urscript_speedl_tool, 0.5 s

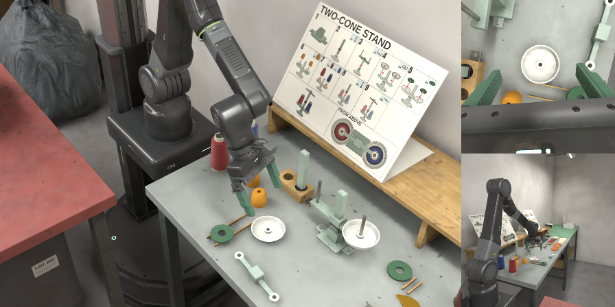R 74 976 944, 35 90 -26, -60 0 -80, 106. Base. Camera 1888, 0 66 75, 100 1 0

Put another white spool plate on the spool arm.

speedl(in_tool([-0.047, 0.004, 0.080, -0.01, 0.03, 0.02]), a=5)
rq_move(10)
set_base([0.000, 0.000, 0.000])
